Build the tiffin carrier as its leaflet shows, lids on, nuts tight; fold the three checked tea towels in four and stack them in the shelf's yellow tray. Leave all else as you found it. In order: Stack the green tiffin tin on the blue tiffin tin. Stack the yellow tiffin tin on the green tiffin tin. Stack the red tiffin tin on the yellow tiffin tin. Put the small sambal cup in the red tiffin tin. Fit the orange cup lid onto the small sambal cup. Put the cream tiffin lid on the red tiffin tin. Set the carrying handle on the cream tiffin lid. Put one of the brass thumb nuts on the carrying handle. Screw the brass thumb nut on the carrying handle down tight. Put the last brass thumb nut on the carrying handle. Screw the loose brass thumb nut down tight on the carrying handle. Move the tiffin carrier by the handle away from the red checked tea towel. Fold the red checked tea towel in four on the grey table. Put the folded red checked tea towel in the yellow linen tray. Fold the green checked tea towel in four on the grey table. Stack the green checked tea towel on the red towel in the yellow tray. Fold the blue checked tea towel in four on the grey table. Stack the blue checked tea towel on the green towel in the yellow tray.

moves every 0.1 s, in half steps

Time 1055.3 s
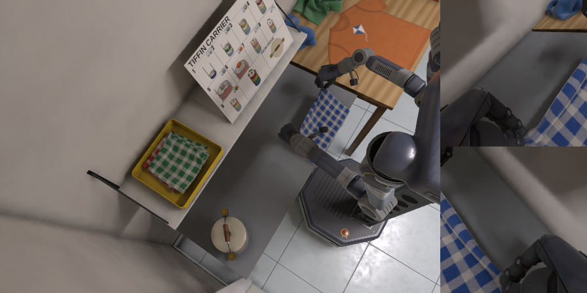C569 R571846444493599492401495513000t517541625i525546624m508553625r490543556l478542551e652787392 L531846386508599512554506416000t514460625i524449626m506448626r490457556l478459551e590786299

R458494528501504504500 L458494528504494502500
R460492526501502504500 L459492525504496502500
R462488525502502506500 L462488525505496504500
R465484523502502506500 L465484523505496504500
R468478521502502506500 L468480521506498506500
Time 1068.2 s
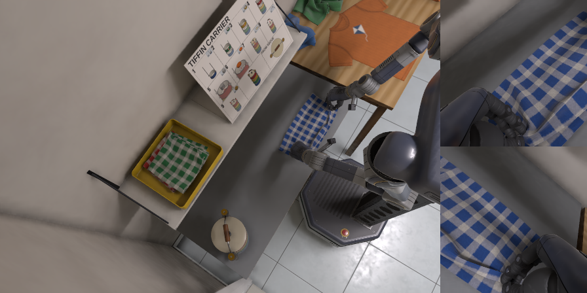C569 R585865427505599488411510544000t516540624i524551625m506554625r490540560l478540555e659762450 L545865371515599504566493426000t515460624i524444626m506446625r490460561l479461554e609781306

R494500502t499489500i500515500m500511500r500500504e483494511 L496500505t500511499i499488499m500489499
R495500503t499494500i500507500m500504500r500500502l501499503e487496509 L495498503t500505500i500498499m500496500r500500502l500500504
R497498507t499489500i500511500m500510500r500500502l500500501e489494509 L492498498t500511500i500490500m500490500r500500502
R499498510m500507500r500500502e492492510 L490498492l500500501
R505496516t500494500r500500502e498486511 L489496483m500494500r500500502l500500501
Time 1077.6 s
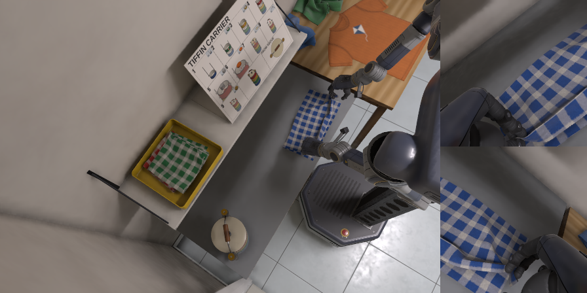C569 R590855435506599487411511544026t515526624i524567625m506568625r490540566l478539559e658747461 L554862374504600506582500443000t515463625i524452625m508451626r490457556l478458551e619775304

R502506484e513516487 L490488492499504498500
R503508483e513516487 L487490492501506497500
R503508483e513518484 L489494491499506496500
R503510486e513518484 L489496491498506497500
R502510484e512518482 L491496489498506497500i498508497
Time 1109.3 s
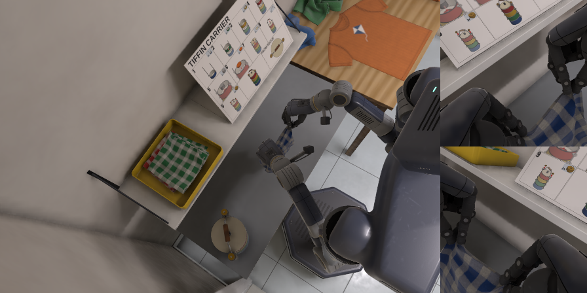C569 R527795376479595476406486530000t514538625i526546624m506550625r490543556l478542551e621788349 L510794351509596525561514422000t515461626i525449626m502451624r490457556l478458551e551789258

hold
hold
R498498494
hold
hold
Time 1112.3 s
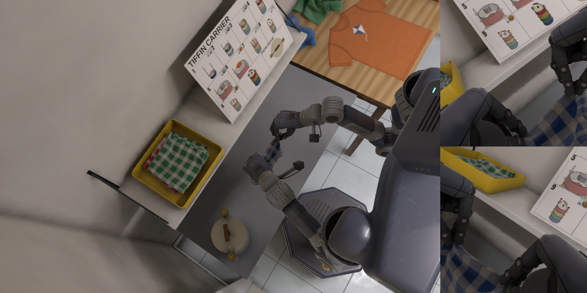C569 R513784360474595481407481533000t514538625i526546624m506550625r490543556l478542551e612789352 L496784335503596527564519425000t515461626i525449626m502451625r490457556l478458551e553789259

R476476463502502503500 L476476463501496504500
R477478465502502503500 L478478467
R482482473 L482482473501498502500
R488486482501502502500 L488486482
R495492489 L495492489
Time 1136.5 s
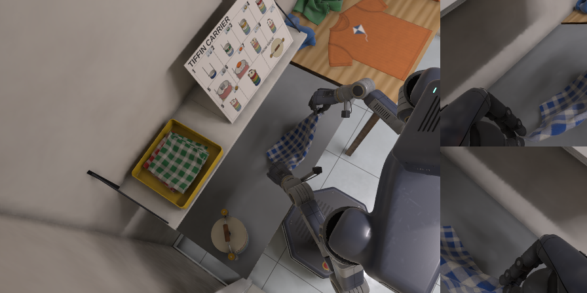C569 R557824403488599493407491535000t514538625i525546624m506550625r490543556l478542551e638781341 L517824338505599515561509421000t514461625i524449626m506449625r489457556l478458551e560782237

hold
hold
hold
hold
hold
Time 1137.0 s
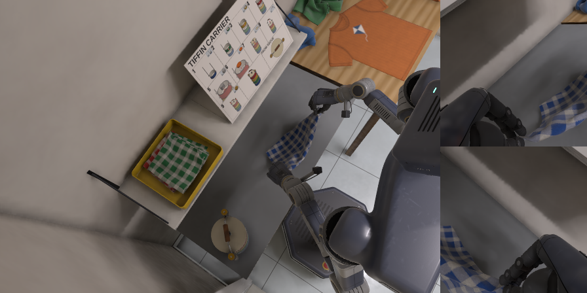C569 R557824403488599493407491535000t514538625i525546624m506550625r490543556l478542551e638781341 L517824338505599515561509421000t514461625i524449626m506449625r489457556l478458551e560782237

hold
R501500497 L501500497
R494508494 L496502493500502500500
R486520490499498498500 L491506489500506500500
R480530484499496498500 L488508489500508500500
R477534484499496498500 L484510487500508500500
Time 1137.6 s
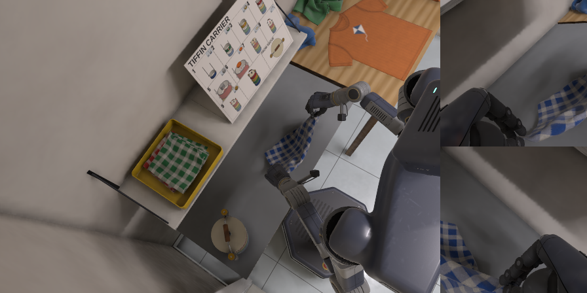C569 R554829401489599492406492533000t514538625i525546624m506550625r490543556l478542551e637782342 L515826336506599515557509419000t514461625i524449626m506449625r489457556l478458551e560782236

R477538484501496497500 L483510485500508500500
R475538483 L486510485500508500500
R475536483500496500500 L486510485500508500500
R477536484499496498500 L483510485500508500500
R477534484499496498500 L483510485500508500500
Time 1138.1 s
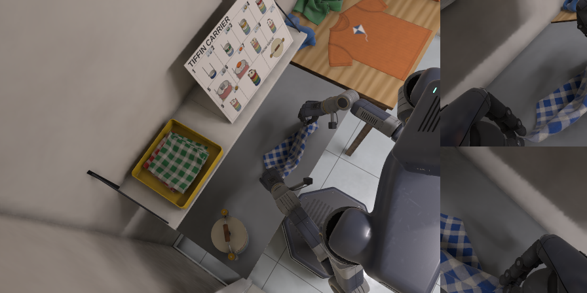C569 R547840397491599491405494530000t514538625i525546624m506550625r490543556l478542551e634783344 L510829332507599514551509414000t514461625i524449626m506449625r489457556l478458551e560782236

R480530487 L486508485500508500500
R487520492500498500500 L486508485500508500500
R493510493 L487508484500506500500
Rt503518494i496495498m500494497r500499502l501499501 L488506486500506500500
Rt502508498i498502500m500500499r500497504l501499503 L488506486500506500500
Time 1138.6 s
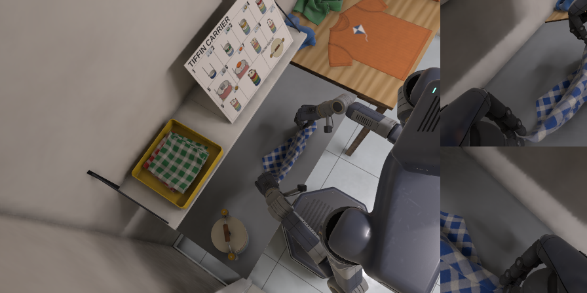C569 R544844395492599491404495528000t514538625i525547625m506550625r490542557l478541552e632784345 L506831329508599514545508411000t514461625i524449626m506449625r489457556l478458551e559782236

R503498501t501497500i499512502m500509500r500498506l501498507 L487506487501506502500
Rt502500500i500509501m500505500 L487506487501504502500
R503498501t503493500i500518501m500511500r500500503 L488506486500504500500
R503496501t501498500i500510500m500502500r500500502l500499502 L490506485500504500500
R502490503502498499500t500491500i500511499m500509500r500500502 L490506485500504500500
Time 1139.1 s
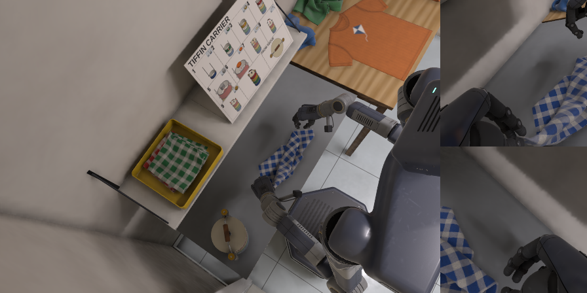C569 R545844396492599491404495528013t515534625i524563626m506560625r490541563l479539559e632784345 L503833325508599514541509409000t514461625i524449626m506449625r489457556l478458551e558782236

R503482508502494499500t499491500i500506499m500508500r500500502l500500501 L488506486500504500500
R502472513500490500500r500500502l500500501 L490504488500506500500
R501464516500486500500t500496500 L490504488
R500460519502484499500m500501500 L488506486500504500500
R502462521502486499500 L488506486500504500500
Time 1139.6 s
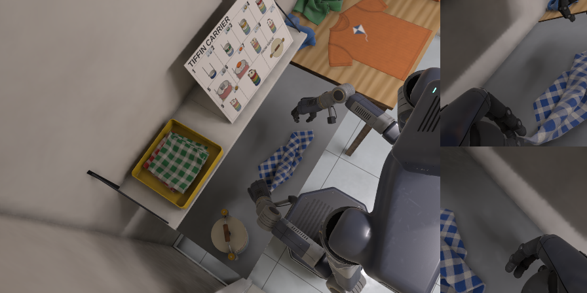C569 R545835400494599492402495517028t515525625i524568625m506569625r490540566l478539560e627786346 L499835322509599513537509408000t514461625i524449626m506449625r489457556l478458551e558783237

R501466516500488500500 L491504487500504500500
R500474512500490500500 L492504488500504500500
R502484506
hold
hold
hold
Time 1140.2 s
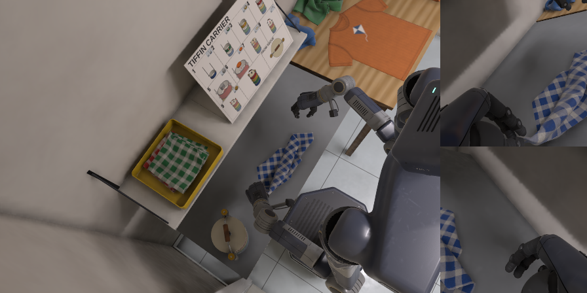C569 R545830403494599491401495511028t515525625i524568625m506569625r490540566l478539560e620788347 L498836320510599513535509407000t514461625i524449626m506449625r489457556l478458551e558783238

R502500499
hold
L500492500
L501480502500496500500
L499464503503494501500
L499450506503492501500
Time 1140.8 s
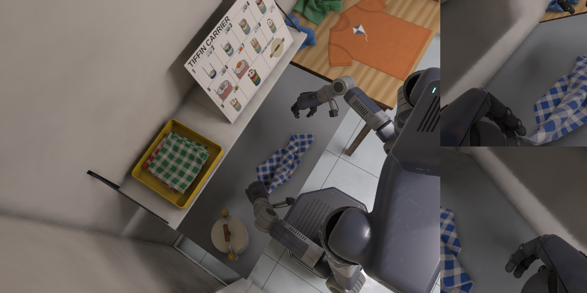C569 R545830403494599491401495512028t515525625i524568625m506569625r490540566l478539560e620788347 L497831321509599514537510408000t514461625i524449626m506449625r489457556l478458551e558783238

L498438508503490501500
L498432511504488502500
L498432511502488503500
L499432510501490502500
L498432508503490501500
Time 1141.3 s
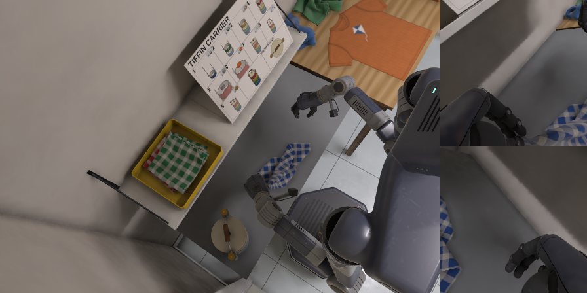C569 R545830403494599491401495512028t515525625i524568625m506569625r490540566l478539560e620788347 L496813324506598517546512412000t514461625i524449626m506449625r489457556l478458551e559784240

L497432507504488502500
L499432506504488502500
L501432504504488502500
L501432504504488502500
L499434503505488504500
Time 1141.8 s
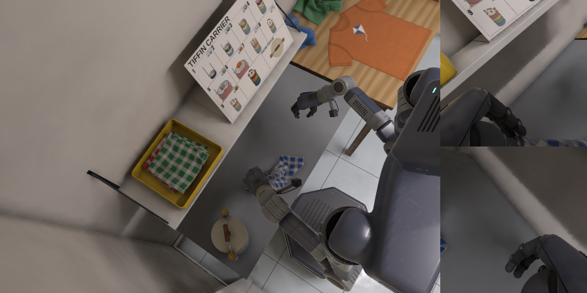C569 R545830403494599491401495512028t515525625i524568625m506569625r490540566l478539560e620788347 L495795326502598521556516419000t514461625i524449626m506450625r489457556l478458551e557786247

L499436503505488504500
L499434503504488502500i497511496
L499434503502490503500
L501434502502490503500
L502436503504488502500
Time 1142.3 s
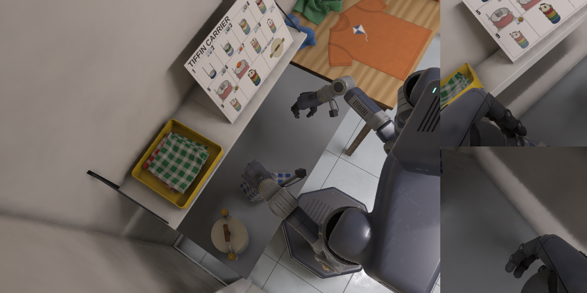C569 R545830403494599491401495512028t515525625i524568625m506569625r490540566l478539560e620788347 L495777327496597525564521426000t514461625i524450626m506450625r489457556l478458551e552789260

L501438502504488502500
L501448502502490503500
L501460502501494502500
L500476500501496502500
L501490497
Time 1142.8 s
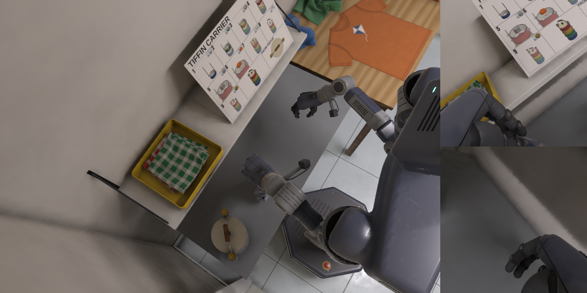C569 R545830403494599491401495512028t515525625i524568625m506569625r490540566l478539560e620788347 L494764328492596526569524432000t514461625i524450626m506450625r489457556l478458551e545789276

hold
hold
hold
hold
hold
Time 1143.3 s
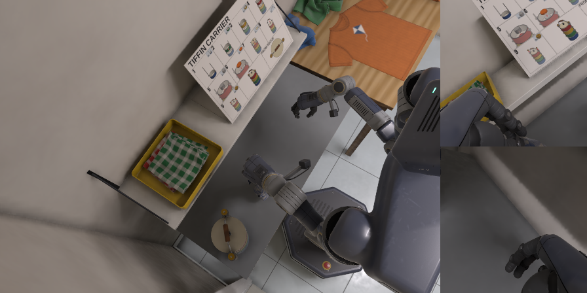C569 R545830403494599491401495512028t515525625i524568625m506569625r490540566l478539560e620788347 L494764328492596526569524432000t514461625i524450626m506450625r489457556l478458551e545789276

hold
hold
hold
hold
hold
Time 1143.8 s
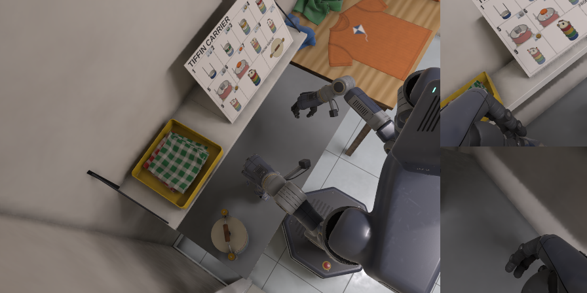C569 R545830403494599491401495512028t515525625i524568625m506569625r490540566l478539560e620788347 L494764328492596526569524432000t514461625i524450626m506450625r489457556l478458551e545789276

hold
hold
hold
hold
hold
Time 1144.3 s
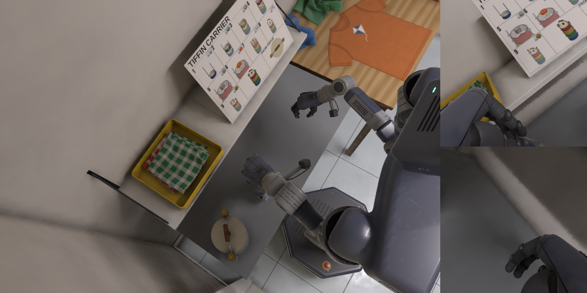C569 R545830403494599491401495512028t515525625i524568625m506569625r490540566l478539560e620788347 L494764328492596526569524432000t514461625i524450626m506450625r489457556l478458551e545789276

hold
hold
hold
hold
hold
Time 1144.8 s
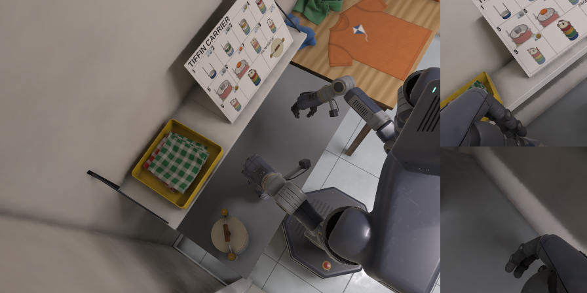C569 R545830403494599491401495512028t515525625i524568625m506569625r490540566l478539560e620788347 L494764328492596526569524432000t514461625i524450626m506450625r489457556l478458551e545789276

hold
hold
hold
hold
hold
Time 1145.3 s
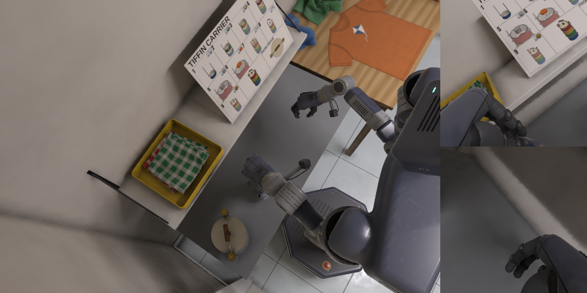C569 R545830403494599491401495512028t515525625i524568625m506569625r490540566l478539560e620788347 L494764328492596526569524432000t514461625i524450626m506450625r489457556l478458551e545789276

hold
hold
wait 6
R503500498
R512508500497502499500e512498504
R526520500492508498500e523496506
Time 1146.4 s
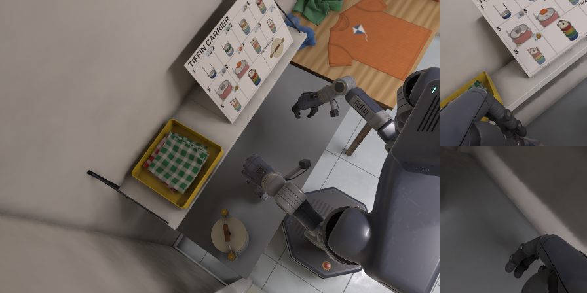C569 R546832403494599489401496513028t515525625i524568625m506569625r490540566l478539560e621788347 L494764328492596526569524432000t514461625i524450626m506450625r489457556l478458551e545789276

R544530505487514494500e534492509
R560536515484522494500e545488514
R575538530483528492500e553484522
R585530549485532491500e558480534
R588516572488536493500e557476544
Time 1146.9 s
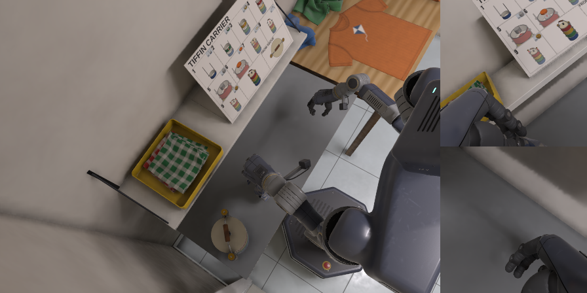C569 R566841411497597476407506537028t515525625i524568625m506569625r490540566l478539560e634784352 L494764328492596527569525432000t514461625i524450626m506450625r489457556l478458551e545789276

R582500592492538496500e554472553
R570482607497538499500e546468563
R556464614502534503500e537468564
R539452611506530506500e527472559
R525448596507526507500e517476551
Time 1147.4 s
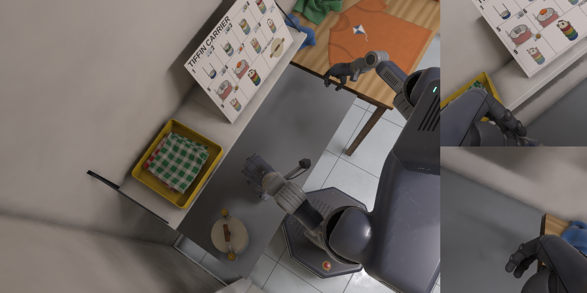C569 R581833441487597478424505564028t515525625i524568625m506569625r490540566l478539560e646776369 L494764328492596526569524432000t514461625i524450626m506450625r489457556l478458551e545789276

R513452575507518507500e509480539
R506466546506512506500e505488526 Le503498508
R502482518
R501494502
hold
hold
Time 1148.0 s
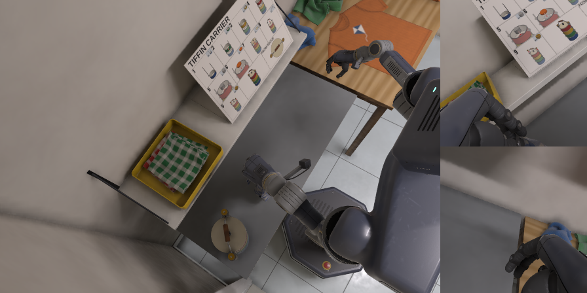C569 R582827450482597482428500570028t515525625i524568625m506569625r490540566l478539560e648773375 L494764328492596526569524432000t514461625i524450626m506450625r489457556l478458551e546789276

hold
hold
R499498496
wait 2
L499498498
L490492499
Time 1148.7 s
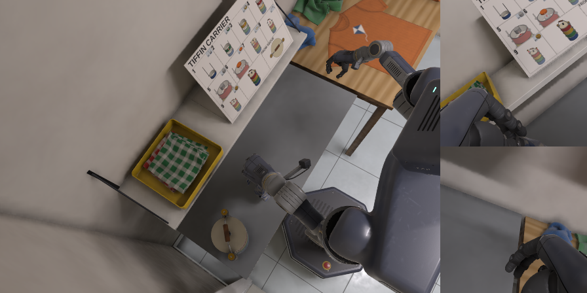C569 R582827450482597482428500570028t515525625i524568625m506569625r490540566l478539560e648773375 L494764328492596526569524432000t514461625i524450626m506450625r489457556l478458551e546789277

L481486500503500501500
L477482501
L473480503502500503500
L473484510
R502498496 L479494519
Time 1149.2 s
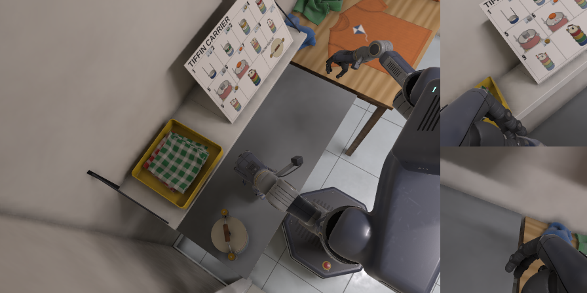C569 R582827450482597482428500570028t515525625i524568625m506569625r490540566l478539560e648773375 L488760330491596528569526433000t514461625i524450626m506450625r489457556l478458551e541787287

L498514530
L515532538498500501500
L524542540497500499500
L524542540497500499500
L525544541497498499500
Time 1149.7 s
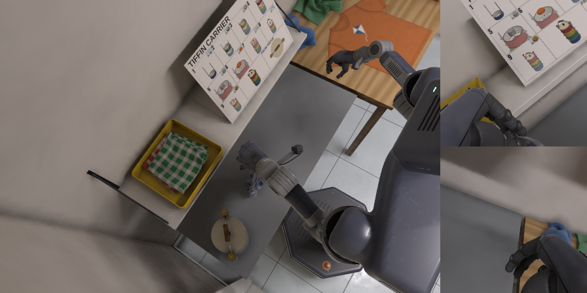C569 R582827450482597482428500570028t515525625i524568625m506569625r490540566l478539560e648773374 L491768341491596526569525432000t514461625i524450626m506450625r489457556l478458551e545789280

L525544541497498499500
L524542540497500499500
L525542538497502499500
L528544539498502497500
L529546536498502497500
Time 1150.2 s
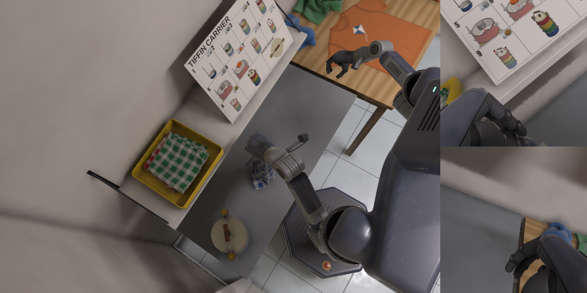C569 R582827450482597482428500570028t515525625i524568625m506569625r490540566l478539560e648773375 L498781353492597522569521431000t514461625i524450626m506450625r489457556l478458551e547789273

L529548533497502499500
L533548531497504499500
L535550527496504498500
L536550526496504498500
L536550526498506497500
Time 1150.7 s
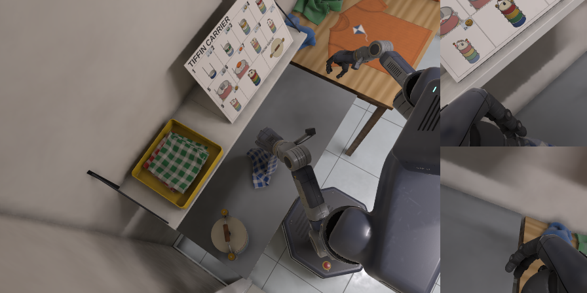C569 R582827450482597482428500570028t515525625i524568625m506569625r490540566l478539560e648773375 L506793361494598519568518429000t514461625i524450626m506450625r489457556l478458551e548790269

L538550528498506497500
L536552526496506498500
L534548526496506498500
L519528514
hold
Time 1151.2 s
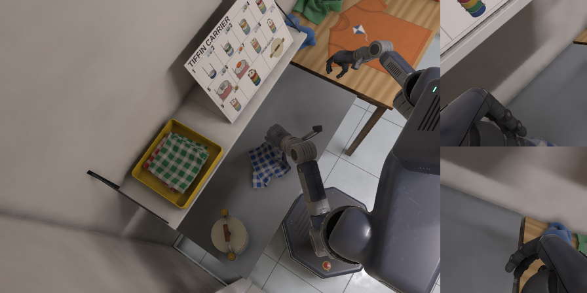C569 R582827450482597482428500570028t515525625i524568625m506569625r490540566l478539560e648773375 L515807369498599516564514424000t514461625i524450626m506450625r489457556l478458551e548790269

L502498496
hold
hold
L515520509499504498500
L531542522498506497500
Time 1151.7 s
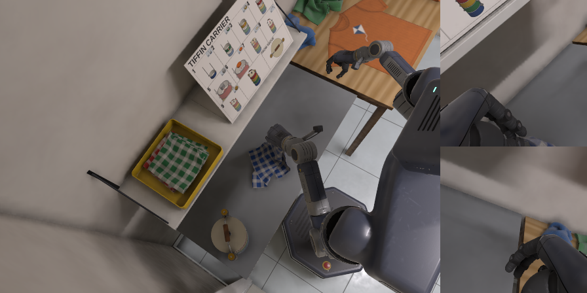C569 R582827450482597482428500570028t515525625i524568625m506569625r490540566l478539560e648773374 L517809370498599516563513424000t514461625i524450626m506450625r489457556l478458551e548790269

L538550525496508498500
L538548525497508499500
L539546522499508498500
L539544520499510498500
L539544520499510498500
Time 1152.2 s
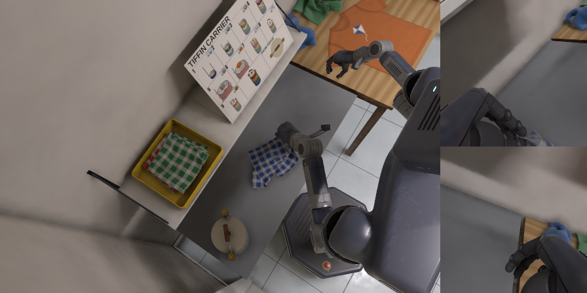C569 R582827450482597482428500570028t515525625i524568625m506569625r490540566l478539560e648773374 L528823377501599513557510419000t514461625i524450626m506450625r489457556l478458551e548790271

L539542520499510498500
L538542518499510498500
L538542518497510499500
L538542518497512499500
L538540518499512498500
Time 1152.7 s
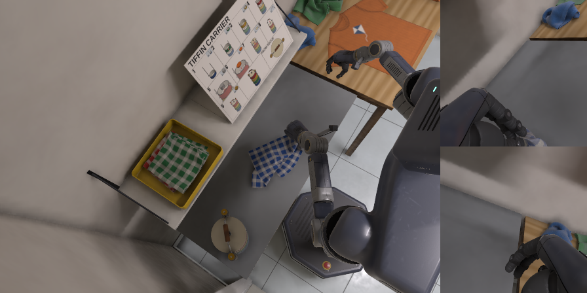C569 R582827450482597482428500570028t515525625i524568625m506569625r490540566l478539560e648773374 L538835383503599510549507413000t514461625i524450626m506450625r489457556l478458551e548789275

L540538517499510498500e510496519
L539536520499510498500
L539536520499512498500
L538532521500512500500
L536530522500512500500
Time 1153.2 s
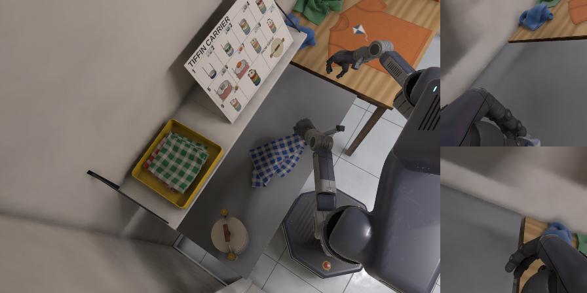C569 R582827450482597482428500570028t515525625i524568625m506569625r490540566l478539560e648773374 L549845389505600508539505408000t514461625i524450626m506450625r489457556l478458551e550788282

L537526524502512499500
L537524524502512499500
L534524523500512500500
L534522523500512500500
L534520523500512500500
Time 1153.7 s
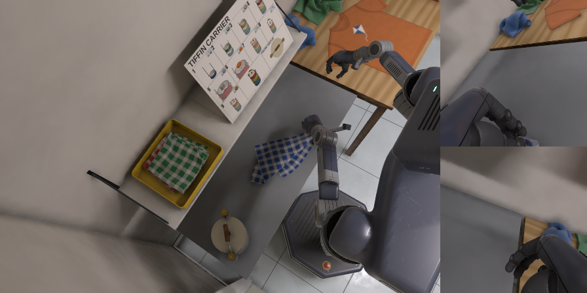C569 R582827450482597482428500570028t515525625i524568625m506569625r490540566l478539560e648773374 L559853396506600507528505404000t514461625i524450626m506450625r489457556l478458551e552785291

L533520524500512500500
L531520522502512499500
L528516520502510499500
L522512515500506500500
L513504506
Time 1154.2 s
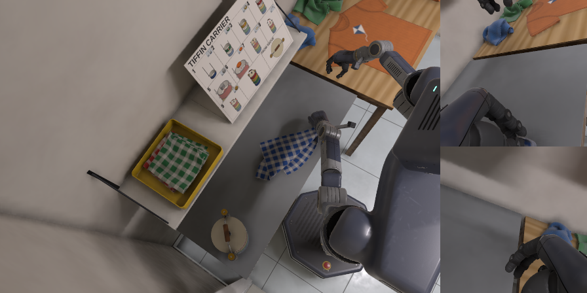C569 R582827450482597482428500570028t515525625i524568625m506569625r490540566l478539560e648773374 L567858402507600506519505402000t513461625i524450626m506450625r489457556l478458551e554781300

hold
hold
hold
hold
L499500498
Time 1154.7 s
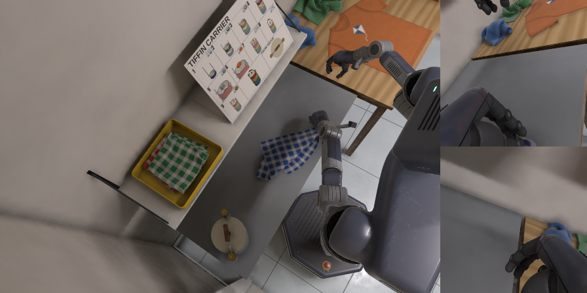C569 R582827450482597482428500570028t515525625i524568625m506569625r490540566l478539560e648773374 L567858402507600506519505402000t513461625i524450626m506450625r489457556l478458551e554781301

Lt503481493i497509496m499506496r500500501l500500501
Lt502489496i498503498m500501498r500501502l500500503
Lt502498499i500494501m500496500r500501505l501502506
Lt502501499i500493500m501495500r500502505l501502507
Li501491500m500495501
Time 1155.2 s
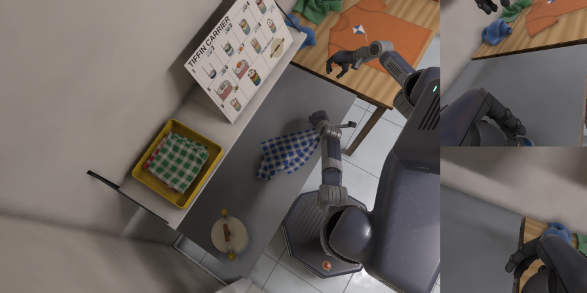C569 R582827450482597482428500570028t515525625i524568625m506569625r490540566l478539560e648773374 L567858402507600506519505402001t514461624i523446626m506445625r490459561l478460557e554781301

Li501492499r500500502l501501503
Li500497499r500500502
Li500501500m500501500
Lt500502500i500501500m500499500r500500502l500500501
L502500499r500500502
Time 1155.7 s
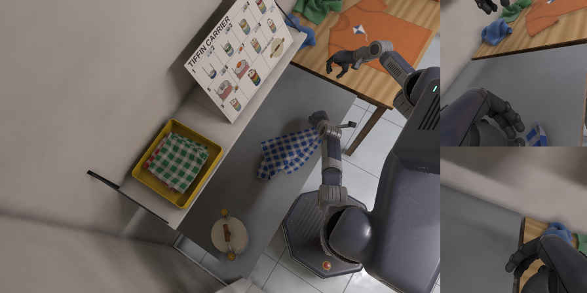C569 R582827450482597482428500570028t515525625i524568625m506569625r490540566l478539560e648773374 L567859402507600506519505402006t515463624i524442625m506443625r490459564l479461559e554781301

Lt500504500i500497500m500496500
Lm500497500
Lt500504500i500496500m500496500r500501501
L502500499
Lt500504500i500497500m500496500
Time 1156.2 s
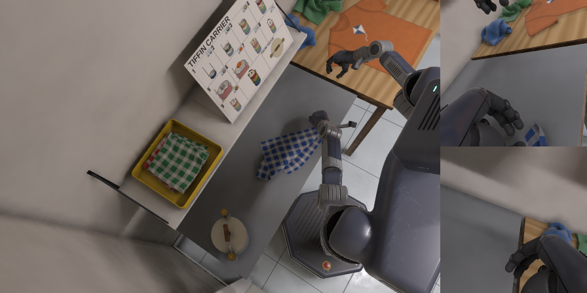C569 R582827450482597482428500570028t515525625i524568625m506569625r490540566l478539560e648773374 L568859403507600506519505402015t515468624i524438625m506438625r490460566l478461560e555780302

hold
Lt500507500i500493500m500493500
L502494499
L500486500
L497474499
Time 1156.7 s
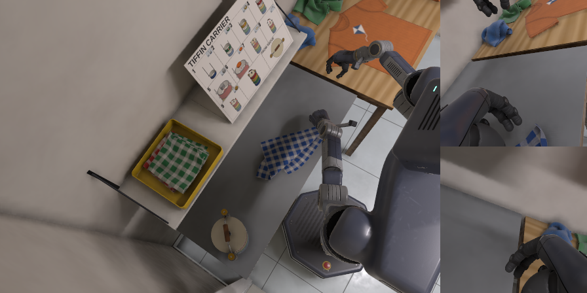C569 R582827450482597482428500570028t515525625i524568625m506569625r490540566l478539560e648773374 L568857403507600506519505402029t515475624i524431625m506431625r490460566l478461560e555780302

L495468496
L495466496
L496468498
L498472497
L498480497
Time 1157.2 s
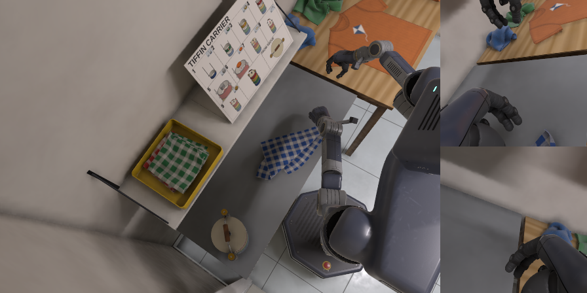C569 R582827450482597482428500570028t515525625i524568625m506569625r490540566l478539560e648773374 L566849403507600506519505402030t515475624i524431625m506431625r490460566l478461560e554782298

hold
L501496497
hold
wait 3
L499498498
hold
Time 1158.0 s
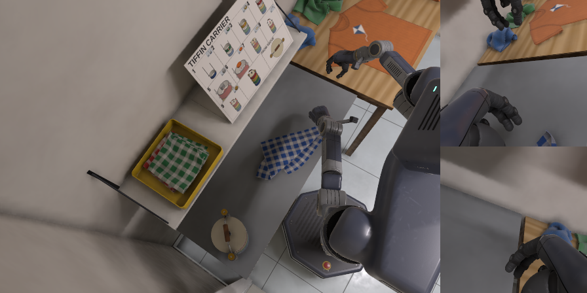C569 R582827450482597482428500570028t515525625i524568625m506569625r490540566l478539560e648773374 L566848403507600506519505402030t515475624i524431625m506431625r490460566l478461560e554782298

hold
hold
L490496492500502500500
L477494487
L461494480502504499500
L447492475
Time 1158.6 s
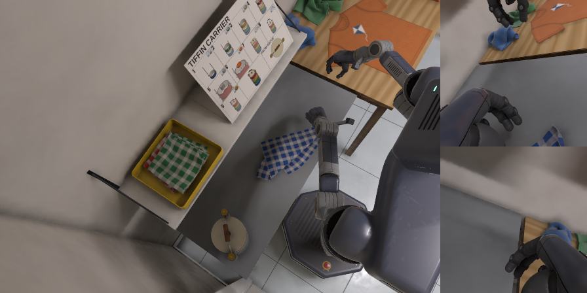C569 R582827450482597482428500570028t515525625i524568625m506569625r490540566l478539560e648773374 L561847401508599506517505402030t515475624i524431625m506431625r490460566l478461560e551784295

L437490470501504502500
L433490467501506502500
L429490465500506500500
L428488466500506500500
L428488466500506500500t501496499i499502499m500503499r500500499l501500499
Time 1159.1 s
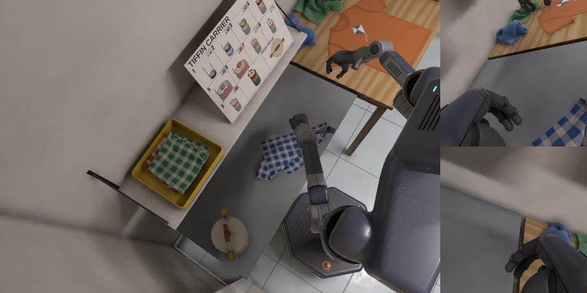C569 R582827450482597482428500570028t515525625i524568625m506569625r490540566l478539560e648773374 L543845393508599507512506401030t515475624i524431625m506431625r490460566l478461560e546787286

L428490466498506501500t500501500i499500500m500501500r500499500l501500500
L428490466498506501500t501495500i499502500m500503500r500500499l500500499
L429492468500506500500t500501501i500500501m500499501r500500501l500500501
L431498471500506500500t500497500i500501500m500502500r501500500l500500499
L432506473498508501500t500502500i501500500m500499500r500500501l501500500
